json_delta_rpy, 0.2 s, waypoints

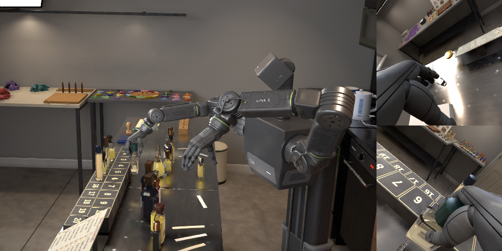R 440 -572 1083, 7 20 -98, 97 -25 2, 27, tips 13 20 105, 17 59 106, 4 59 105, -10 58 102, -23 54 92. L 447 169 1308, 0 0 -100, -100 0 0, 81, tips 13 10 103, 18 -89 104, 3 -89 105, -11 -90 102, -24 -88 86. Base. Camera 990 1372 1810, -37 -89 -28, -92 38 2

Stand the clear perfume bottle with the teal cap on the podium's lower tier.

{"right": {"position": {"x": 2.7, "y": 3.0, "z": 1.6}, "grip": 0.15, "thumb": {"thumb_x": 1.6, "thumb_y": 19.7, "thumb_z": -5.8}, "index": {"index_x": -0.4, "index_y": -12.3, "index_z": -3.1}, "middle": {"middle_x": -0.1, "middle_y": -5.6, "middle_z": -1.8}, "ring": {"ring_x": 0.1, "ring_y": -2.4, "ring_z": -0.7}, "little": {"little_x": 0.1, "little_y": 0.0, "little_z": 0.0}}, "left": {"position": {"x": 0.2, "y": 1.1, "z": -0.2}, "rotation": {"roll": -0.1, "pitch": 0.0, "yaw": 0.0}}, "base": {"forward": 0.0, "left": -0.2, "turn_left": 0.0}}
